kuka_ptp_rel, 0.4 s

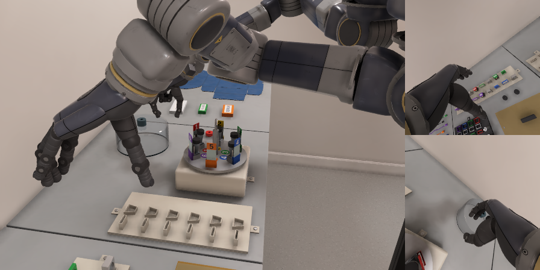R joints 53 97 -119 79 84 -29 32, 600 -323 158, 0 1 -100, 100 7 0, 44, tips 15 17 124, 24 76 126, 6 77 125, -10 40 66, -21 39 59. L joints -22 91 67 101 -58 -102 -69, 497 343 359, 0 0 -100, -100 0 0, 96, tips 15 12 123, 21 -106 124, 4 -106 125, -13 -107 122, -28 -104 102. Torso joints 698. Base. Camera 302 710 612, 16 -88 -44, -98 -18 1

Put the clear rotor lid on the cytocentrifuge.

R: PTP_REL {A1 -14.34, A2 -6.70, A3 -1.40, A4 -26.74, A5 1.31, A6 -7.00, A7 11.02}
R: GRIP(44.5)
R: SET_thumb({thumb_x -0.5, thumb_y -1.3, thumb_z 0.0})
L: PTP_REL {A1 0.12, A2 0.43, A3 -0.41, A4 -0.18, A5 -0.38, A6 -0.34, A7 0.11}
SET_torso({t1 -3.5})
